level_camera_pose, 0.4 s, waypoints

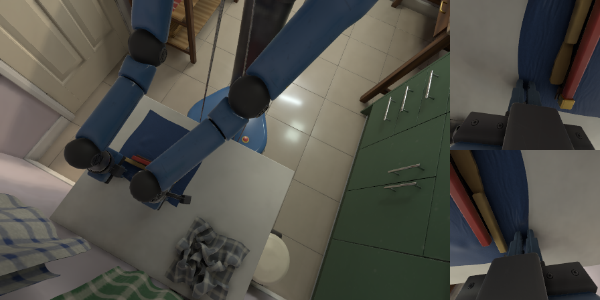R -303 727 138, 0 100 -1, -45 -1 -89, 11. L -144 728 61, 0 100 0, 45 0 89, 10. Base. Camera 1521, 8 95 30, 100 -8 0
R424682284500600499455499411011 L464682265500600500545500589010 B500500500

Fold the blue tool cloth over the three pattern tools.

R424683285499600499455499411000 L464683265500600500544500590000 B501500500
